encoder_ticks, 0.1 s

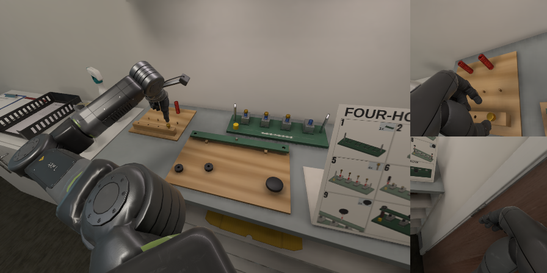R joints 117 82 -62 120 -85 103 -142, 346 -362 312, 0 0 -100, 100 0 0, 96, tips 15 -12 123, 21 106 124, 4 106 125, -13 107 122, -28 104 102. L joints 116 127 -93 116 53 -88 56, 186 672 101, 1 0 -100, -30 -95 0, 17, tips 15 -25 124, 15 -70 125, 6 -43 74, -10 -41 66, -21 -39 60. Torso joints 245. Base. Head 62 39. Camera 69 76 492, 31 69 -66, 88 -47 -7
3383,2979,1339,3412,1082,3216,435,96,15,-12,123,21,106,124,4,106,125,-13,107,122,-28,104,102,3367,3497,987,3365,2647,1051,2687,17,15,-25,124,15,-70,125,6,-43,74,-10,-41,66,-21,-39,60,245,0,0,2048,2755,2494

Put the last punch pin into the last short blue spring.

3382,2978,1339,3412,1081,3216,435,96,15,-12,123,21,106,124,4,106,125,-13,107,122,-28,104,102,3363,3510,968,3365,2636,1074,2688,17,15,-24,124,15,-69,125,6,-43,73,-10,-41,66,-21,-39,60,245,0,0,2048,2754,2493
